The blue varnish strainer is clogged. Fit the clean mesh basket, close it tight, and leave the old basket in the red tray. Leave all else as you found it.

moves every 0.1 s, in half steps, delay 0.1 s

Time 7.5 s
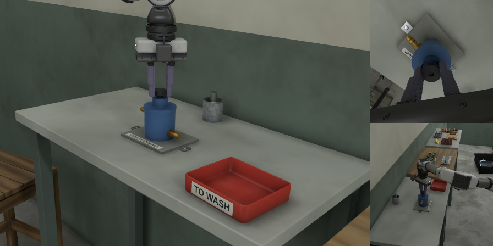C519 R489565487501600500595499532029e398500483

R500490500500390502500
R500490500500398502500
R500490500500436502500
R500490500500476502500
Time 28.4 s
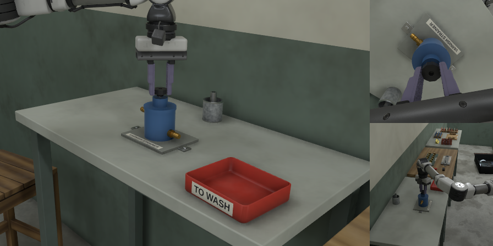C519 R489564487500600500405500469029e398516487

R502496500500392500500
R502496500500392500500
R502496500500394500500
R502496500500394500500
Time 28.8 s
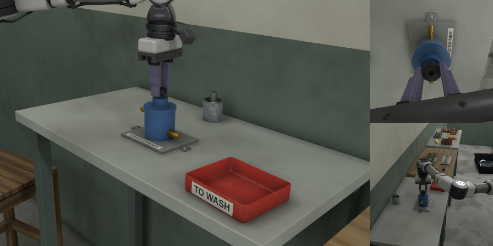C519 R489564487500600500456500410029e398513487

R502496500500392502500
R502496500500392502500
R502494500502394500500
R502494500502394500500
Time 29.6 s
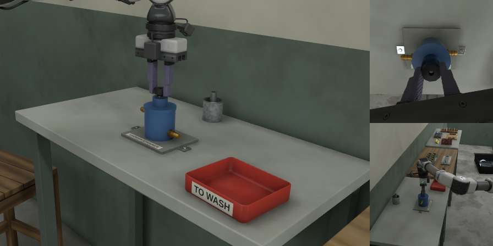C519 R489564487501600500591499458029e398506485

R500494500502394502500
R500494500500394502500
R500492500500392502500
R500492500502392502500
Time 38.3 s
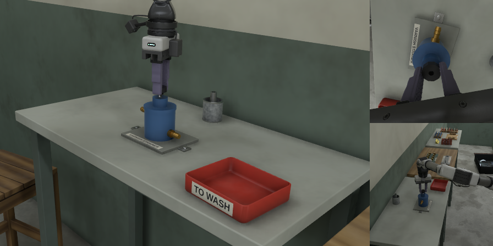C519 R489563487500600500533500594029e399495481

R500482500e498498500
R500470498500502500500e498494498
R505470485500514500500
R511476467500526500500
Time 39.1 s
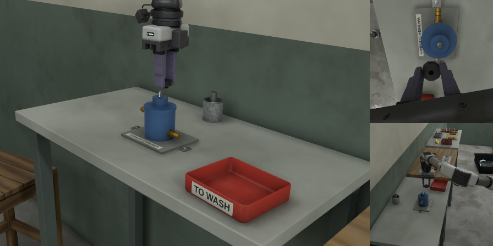C519 R492556476500600500557500582029e401496481

R519514447500538500500
R517518446500538500500
R516524450498538500500
R516528452498538500500
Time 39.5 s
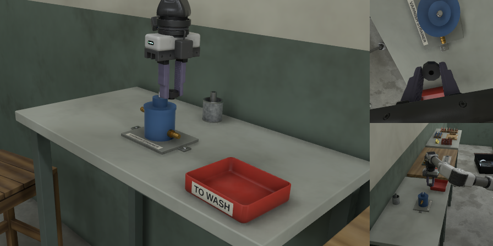C519 R496560465500600500578500562029e406499482

R515532456500538500500
R514538460500538500500
R513542464500538500500
R511546467500538500500
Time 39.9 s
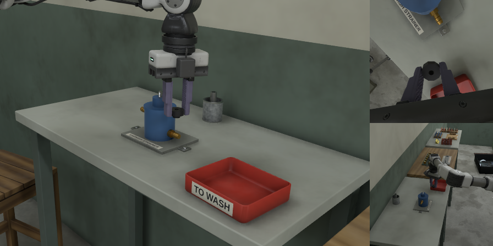C519 R499568456500600500593500537029e412503482

R507550475500538500500
R506554481498538498500
R505554487498538498500
R502556490500536500500
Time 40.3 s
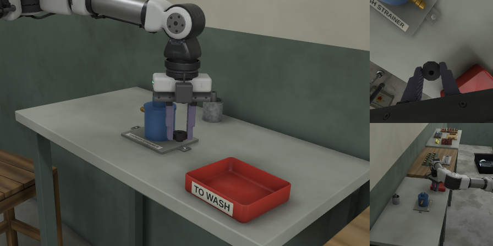C519 R501579451500600500600500509029e416509482

R501552494500526500500
R500548498500514500500
R500536500
R500524500
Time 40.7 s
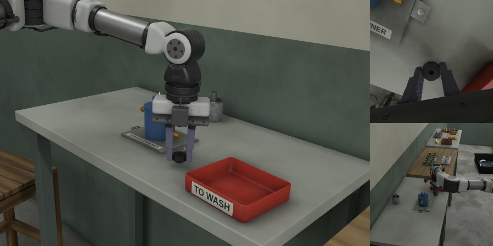C519 R501590450500600500600500492029e418516483

R500512500
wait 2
R500502500500500500517
R500498500
hold
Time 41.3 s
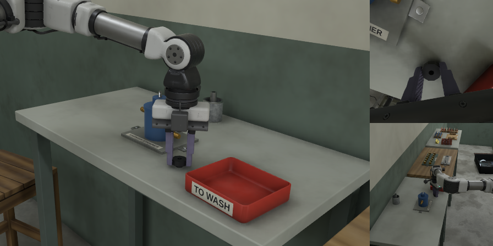C519 R501591450501600500600499492029e418517483

hold
hold
hold
hold
R500480502
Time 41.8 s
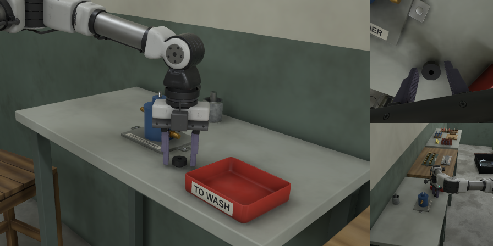C519 R501591450501600500600499492046e418517483

R500458502502502500506e496486499
R499438504506512499500
R498426510511524496500
R496420520514530493500
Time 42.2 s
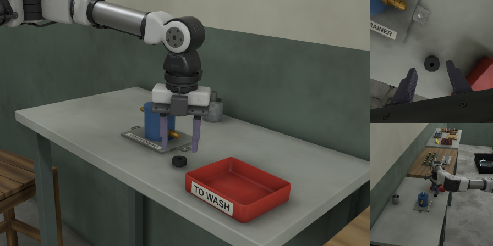C519 R501581450501600503599499486052e417513482

R492422529514532493500
R490428541513532495500
R486434550513532495500
R480446559514532493500
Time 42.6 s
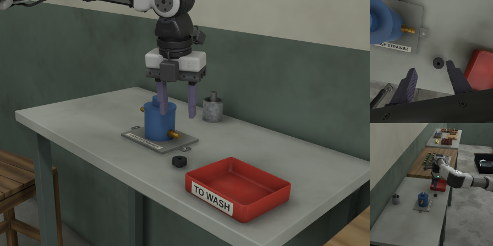C519 R499564457508599512593497463052e411504482

R476456569514532493500
R475468574513532495500
R474482578513532495500
R474496576514532493500
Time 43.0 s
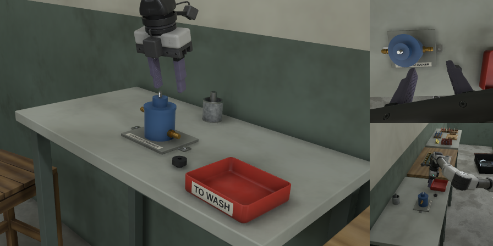C519 R494556472517597519581497441052e398500483

R475504571511530494500
R483508554509522496500
R488510536507514497500
R494508517504508499500
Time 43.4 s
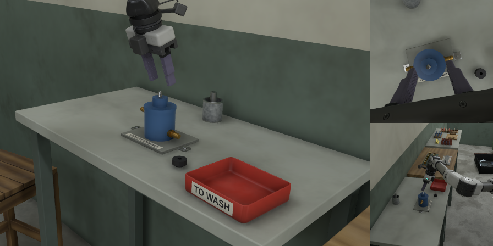C519 R490556486525594523568500427052e386503485

hold
hold
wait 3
R500502500
hold
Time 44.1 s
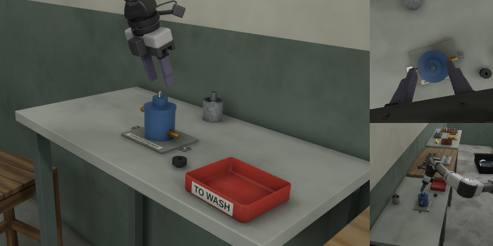C519 R489557487526594523566500425052e384504485

hold
hold
R498514500
R498530500
R500540500
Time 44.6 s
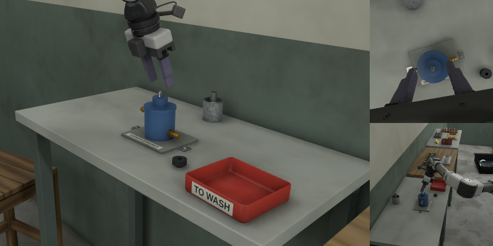C519 R489558487526594523566500425052e384505485

R500542500498500498500
R500540498
R500532500500500500500
R500518500
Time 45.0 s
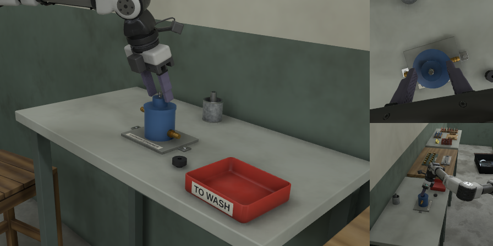C519 R489567487527594523566499425052e384509486

hold
hold
R500498500500500500460
R500500500500500500460
R500500500500500500460
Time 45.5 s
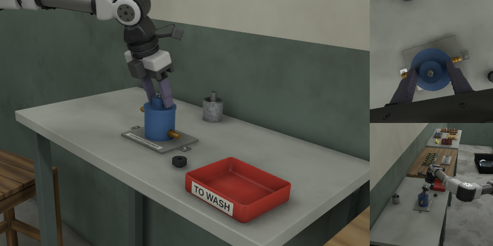C519 R489569487526594523566500425052e384510486

R500500500500500500460
R500500500500500500490
R500500500500500500490
R500500500500500500490
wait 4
R500486500
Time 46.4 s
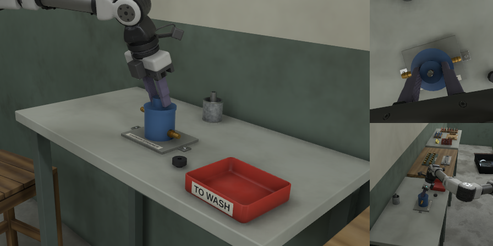C519 R489569487526594523566500425036e384510486

R500470500
R500458500
R500454500
R500454502
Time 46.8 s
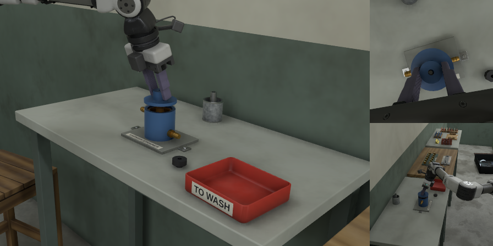C519 R489564487526594523566500425036e384507486

R495456505500498500500
R471464523500494500500
R445474542500488500500
R427492557500486500500e432506492
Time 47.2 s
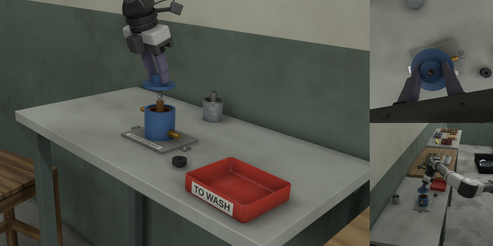C519 R487555489526594523568500427036e381503485

R418512563500484500500e426518491
R417532565500482500500
R421546559500482500500
R430562551500484500500
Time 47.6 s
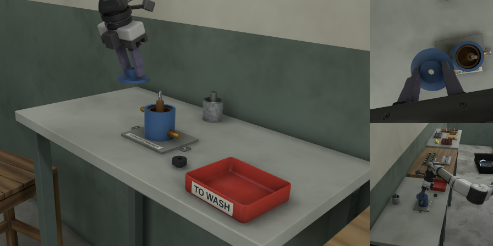C519 R470557503523594526576500435036e366506483

R442576545500484500500
R459590532500482500500
R473596521500484500500
R486584507502490500500
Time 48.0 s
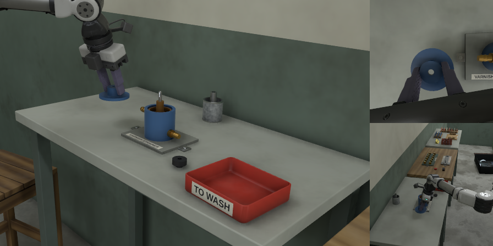C519 R457573513519594529584499446036e357514481

R494564501502494500500
R500540500
R500524500
R500510498
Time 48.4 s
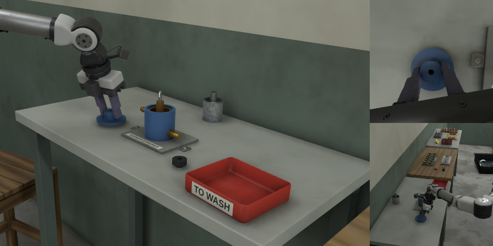C519 R456588514518594530587500450036e356521482

hold
hold
R500502500498500500517
hold
hold
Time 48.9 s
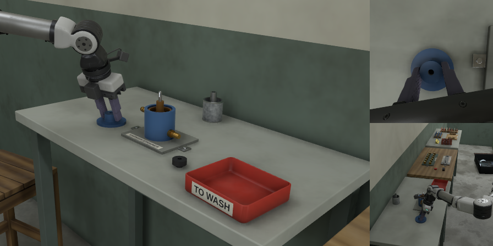C519 R456589514518594530587500450036e356521482

hold
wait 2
R500498500
hold
hold
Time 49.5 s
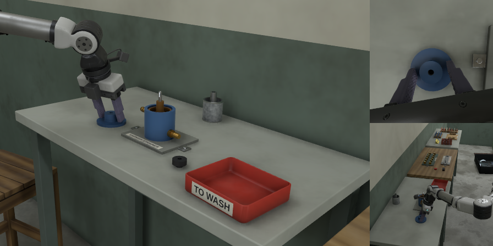C519 R456589514518594530587499450053e356522482

hold
R500492500
R500482500
R500472500
R502462498500502500482
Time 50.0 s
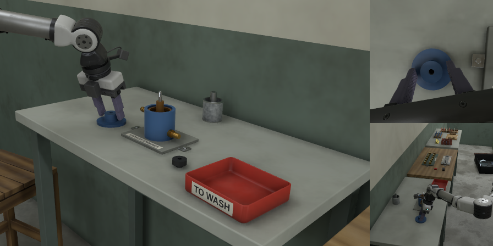C519 R456587514518594530587499450053e356520482

R505438497500506500500
R512416490500512500500
R526410481500516500500
R541416470500516500500
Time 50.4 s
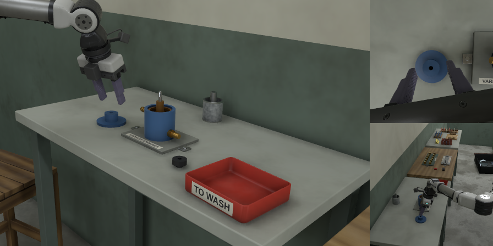C519 R457574513520594529584499446053e356514481

R557430459500516500500
R568446448500516500500
R575462444500516500500
R577478442500516500500
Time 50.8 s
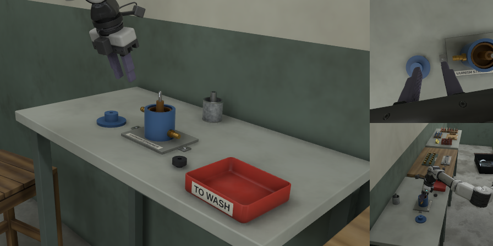C519 R468559504523594527577499436035e364506482

R577494440500516500500
R573504443500514500500
R555510458500512500500
R536512473500508500500
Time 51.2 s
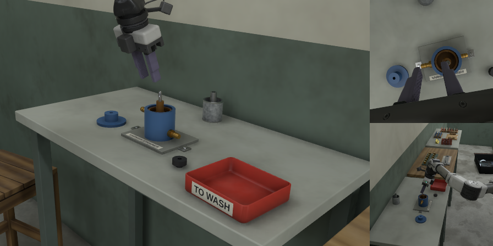C519 R485557491525594524569500428035e379504485

R517508487
hold
hold
hold
hold
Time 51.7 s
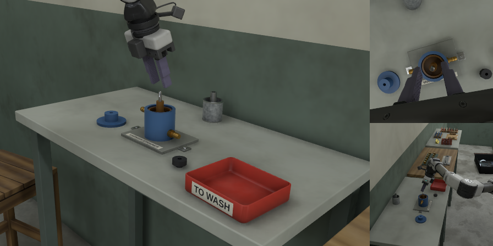C519 R489558487526594523567500425035e384505485

R498518500
R498536500
R500548500
R500550500500500498500
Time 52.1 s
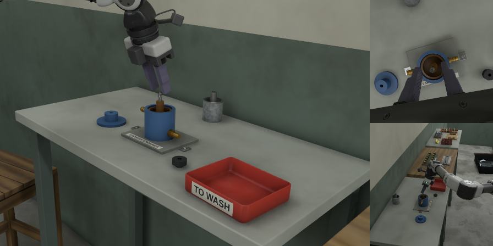C519 R489563487526594523567500425035e384506486

R500542500
R500532500
R500518500
R500506500
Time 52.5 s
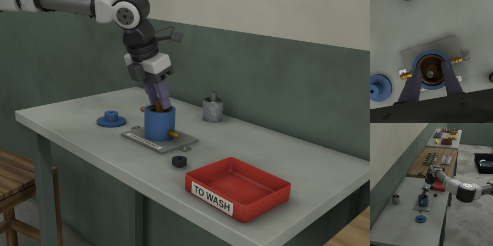C519 R489572487527593523567499425035e384511487

hold
R500498500500500500466
hold
hold
hold
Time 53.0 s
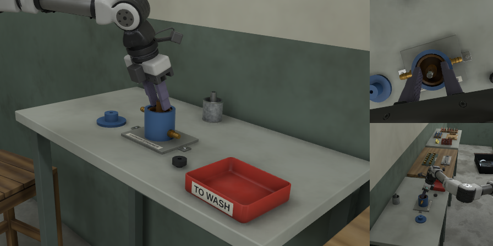C519 R489572487527593523567499425026e384511487

hold
hold
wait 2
R500484500
R500464500
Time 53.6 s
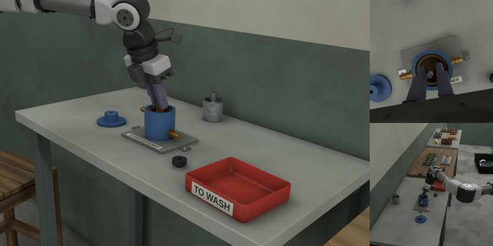C519 R489572487527593523567499425017e384511487

R500444500
R500430500
R500424502
R500422502
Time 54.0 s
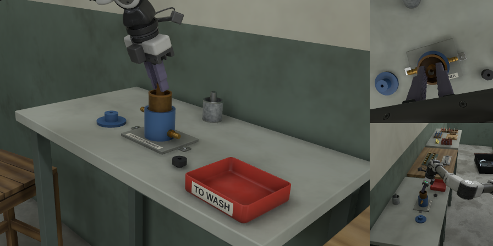C519 R489559487527593523567499425017e383506485

R500424500
R503426495502502500500
R521440466502508500500
R540458433500516500500e544484497
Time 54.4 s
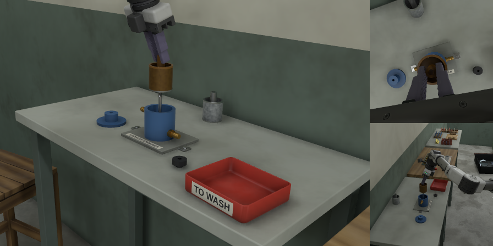C519 R490543486527593524566500425017e384498483

R552478415500520500500
R555492409500520500500
R556500405500520500500e572512498
R556506405500520500500e580530500
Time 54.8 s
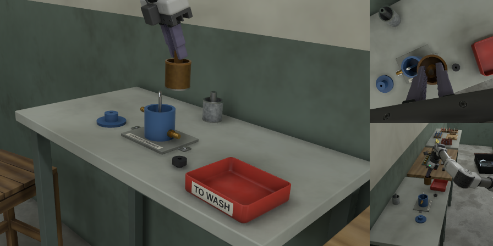C519 R501538468530593520554500416017e395495482

R558512408500520500500e579522494
R556514407500520500500
R556520407500520500500
R553528409500520498500
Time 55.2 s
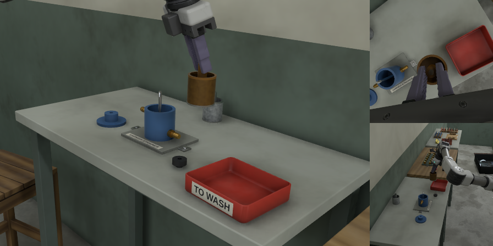C519 R513541447532594515541500409017e412499480

R552538413498520498500
R549548418498520500500
R541560431500520500500
R532570443500518500500
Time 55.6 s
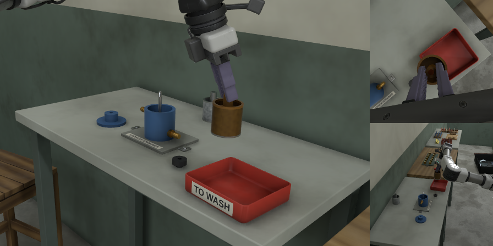C519 R524551429534594510527500404017e428502475

R519562465500514500500
R507546485500510500500
R501522496
hold
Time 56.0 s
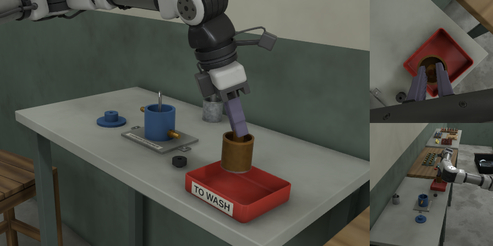C519 R527563422535594507518500402017e435508473

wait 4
R500498502
hold
hold
hold
R500518500
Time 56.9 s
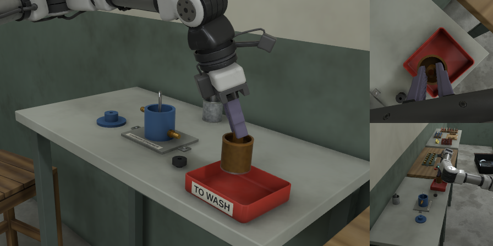C519 R527563423535594507518500402017e434508473

R500538500
R500548498
R500546498
R498532500
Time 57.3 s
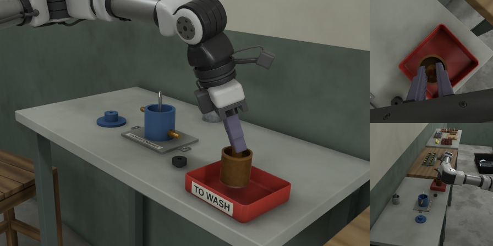C519 R527571422535594507518500402017e435512474

R498518500
R500510500
R500510500500502500500
hold
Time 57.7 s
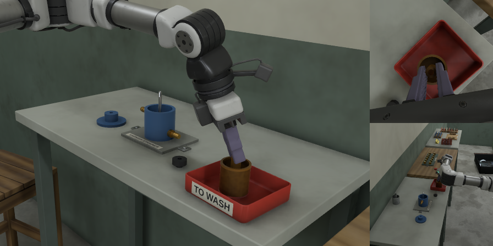C519 R527575423535593507518500402017e435514474

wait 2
R500502500500500500517
hold
R500500500
hold
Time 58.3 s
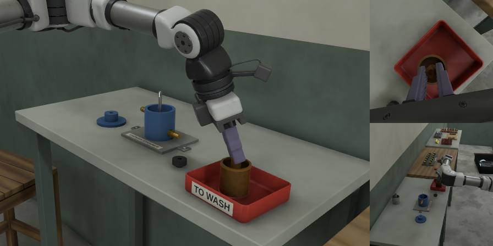C519 R527575423535593506517500401021e435514474

hold
hold
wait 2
R500478500
R499454506500498500500
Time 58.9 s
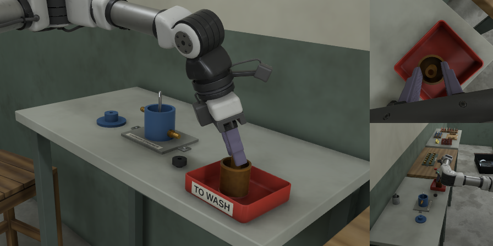C519 R527575423535593506517500401034e435514474

R499444535500492500500
R497446567500486500500
R496460589500484500500
R496474599500484500500
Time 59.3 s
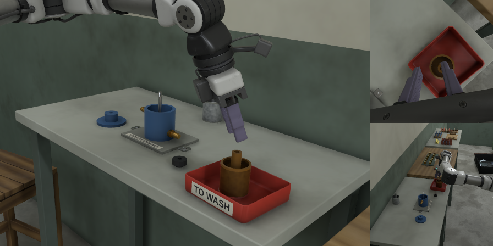C519 R527564430535593508522500403034e431509476

R497484605500484500500
R496488607500484498500
R495492605500484498500
R495494605502482498500
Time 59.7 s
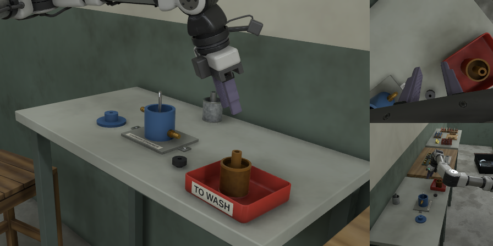C519 R526560452534593512534500406034e422508480

R495498605502482500500e478510510
R497498605500484500500
R496500607500484498500
R495502605502482498500
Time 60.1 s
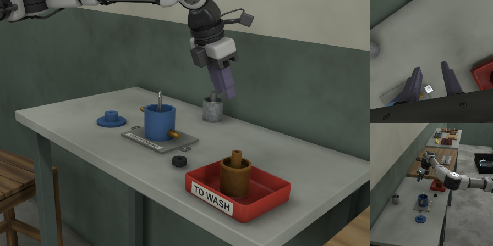C519 R526559475533593516545500411034e417510482

R495506605502482498500
R495506605502484498500
R494508607500484500500
R495510605500482500500
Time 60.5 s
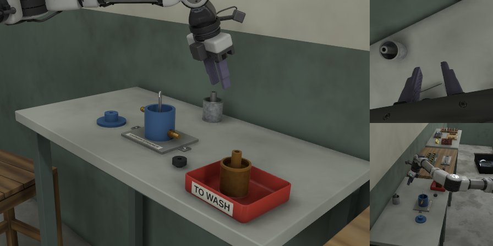C519 R525559498531592521556500417034e416512483

R496514601502484498500
R495516593502486498500
R498514571502488500500
R499512547502492500500
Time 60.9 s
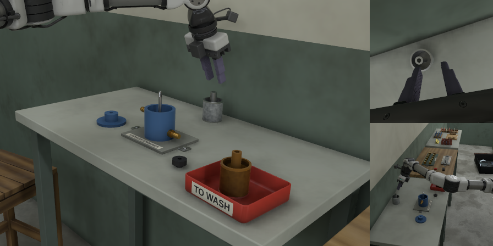C519 R524562520529592525566500425034e419515482

R500506520500496498500
R501502506
hold
hold
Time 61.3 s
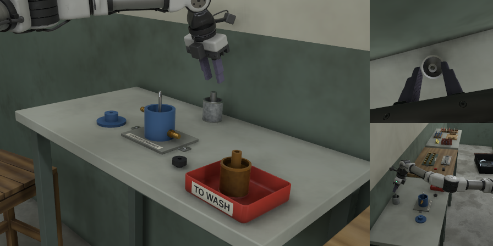C519 R524564526529592526569499427034e421517481

hold
hold
hold
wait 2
R500514500
